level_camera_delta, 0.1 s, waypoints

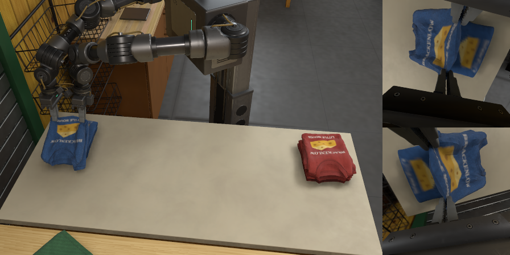R -574 1069 1183, -5 99 -15, -8 -15 -98, 6. L -458 1068 1173, -12 97 -20, 8 21 97, 5. Base. Camera 1205, 0 69 72, 100 0 0

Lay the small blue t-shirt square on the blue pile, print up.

R501506507500500500499 L501505507500500500499 B500500500
